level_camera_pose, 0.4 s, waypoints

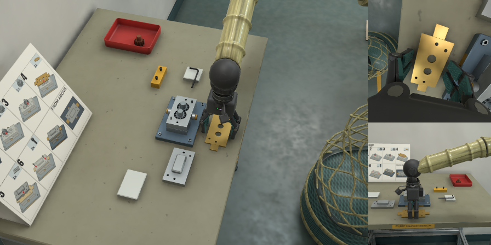R 113 1116 930, 0 100 0, -96 0 27, 80. Camera 1132, 0 76 65, 100 0 0
R528779483500600500404500527080

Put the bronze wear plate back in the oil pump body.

R528779483500600500404500527056
